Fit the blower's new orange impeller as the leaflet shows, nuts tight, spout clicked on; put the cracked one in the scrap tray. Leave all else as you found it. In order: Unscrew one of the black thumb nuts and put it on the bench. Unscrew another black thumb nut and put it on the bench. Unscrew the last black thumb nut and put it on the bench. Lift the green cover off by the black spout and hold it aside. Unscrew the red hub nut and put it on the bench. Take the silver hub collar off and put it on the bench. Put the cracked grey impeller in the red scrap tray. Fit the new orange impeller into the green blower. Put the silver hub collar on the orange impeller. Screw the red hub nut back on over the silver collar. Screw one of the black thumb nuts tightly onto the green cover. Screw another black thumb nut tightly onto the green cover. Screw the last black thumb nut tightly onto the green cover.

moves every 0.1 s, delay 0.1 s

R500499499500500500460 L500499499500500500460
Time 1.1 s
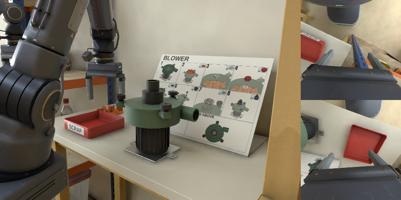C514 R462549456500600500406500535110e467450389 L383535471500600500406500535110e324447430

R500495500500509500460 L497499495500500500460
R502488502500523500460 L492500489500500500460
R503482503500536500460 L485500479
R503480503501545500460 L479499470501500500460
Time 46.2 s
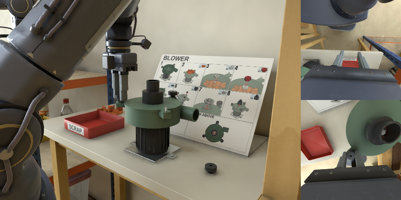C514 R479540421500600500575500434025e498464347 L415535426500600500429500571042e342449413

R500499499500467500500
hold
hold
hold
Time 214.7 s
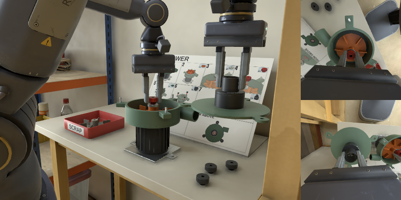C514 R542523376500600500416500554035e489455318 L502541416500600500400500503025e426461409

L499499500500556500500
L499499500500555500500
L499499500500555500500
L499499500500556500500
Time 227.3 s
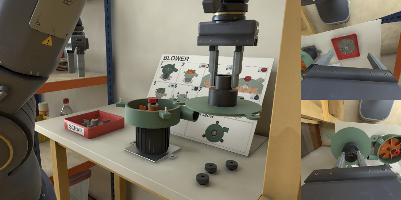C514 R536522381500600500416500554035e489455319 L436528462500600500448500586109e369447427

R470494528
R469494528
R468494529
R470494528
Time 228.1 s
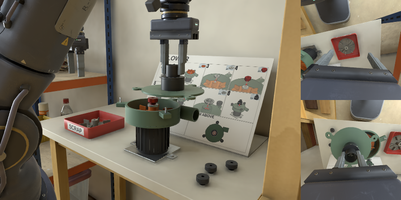C514 R511520407500600500416500554035e490455332 L436528462500600500448500586109e369447427

R474506524
R478512520e506506518
R487514511
R495511503
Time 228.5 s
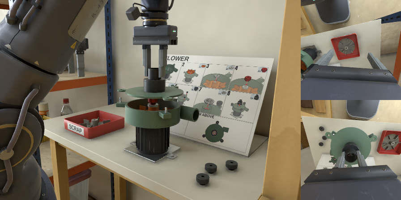C514 R502525416500600500416500554035e492457339 L436528463500600500448500586109e369447427

R498505499
hold
R500498499
hold
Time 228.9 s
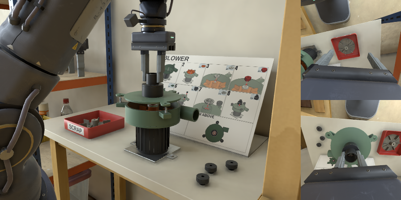C514 R502526416500600500416500554035e492457339 L436528462500600500448500586109e369447427

hold
hold
R499501499
R499503499
R500504499
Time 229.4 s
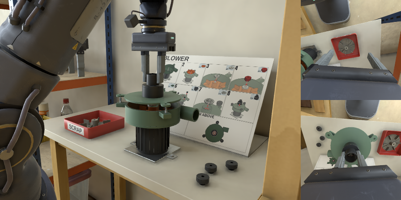C514 R502527416500600500416500554035e492457339 L436528462500600500448500586109e369447427

R500504499
R499504499
R499504499
R499504500
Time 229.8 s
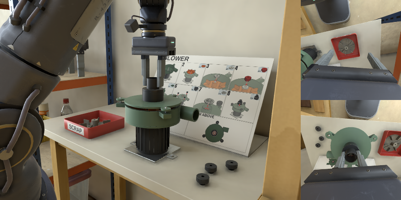C514 R502530416500600500416500554035e493458339 L436528462500600500448500586109e369447427

R499504500
R499502499
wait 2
R499498499
L499499499
hold
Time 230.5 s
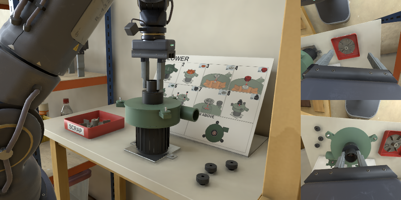C514 R502531416500600500416500554035e493458340 L436528462500600500448500586109e369447427

hold
R500499499500500500519
hold
hold
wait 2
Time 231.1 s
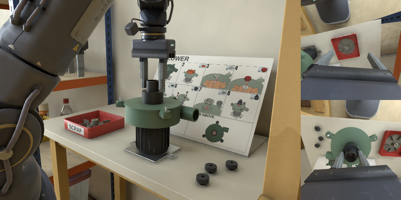C514 R502531416500600500416500554054e493458340 L436528462500600500448500586109e369447427

R499500500
R499497499
R499488499
R501477498500501500488
R507467495
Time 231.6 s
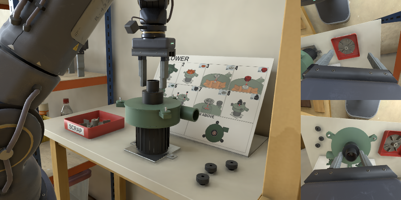C514 R502528416500600500416500555054e492457339 L436528462500600500448500586109e369447427

R516465490500502500500
R530474482500503500500
R541489476500503500500
R545500474500503500500
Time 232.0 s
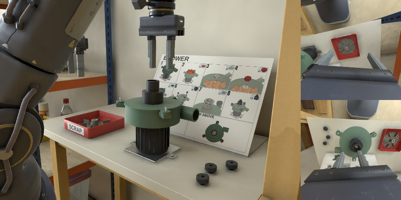C514 R512516411500600500418500557042e491456334 L436528462500600500448500586109e369447427

R544505475500503500500
R544508475500504499500
R544511474500504499500
R541516476500503500500
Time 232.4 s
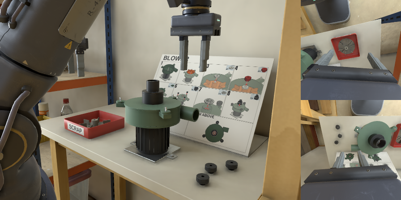C514 R531519399500600500421500562042e494458330 L436528462500600500448500586109e369447427

R538523478500503500500e516511495
R533532481500503499500
R525539485500503499500
R515544491500503500500
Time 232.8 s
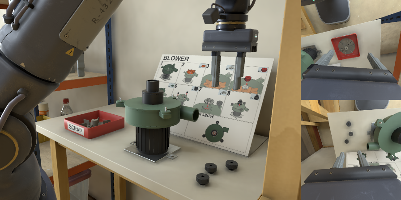C514 R547531390500600500424500565042e501462328 L436528462500600500448500586109e369447427

R508548495500503500500
R502550498500503499500
R499550499500503499500
R499546499500503500500
